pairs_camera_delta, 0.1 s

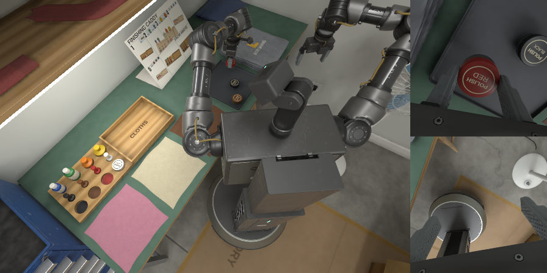R 495 -358 1021, 4 46 89, 99 -16 4, 110. L 140 -407 1175, 4 46 89, -23 87 -44, 53. Base. Camera 958, -4 -45 -89

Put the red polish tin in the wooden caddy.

R: position x=+0 y=+0 z=+0 rotation rx=+0.0 ry=+0.1 rz=+0.0 | L: position x=-1 y=+0 z=-4 rotation rx=-0.1 ry=-0.3 rz=-0.5 grip=-6 | base forward=+0 left=+0 turn_left=+0.0
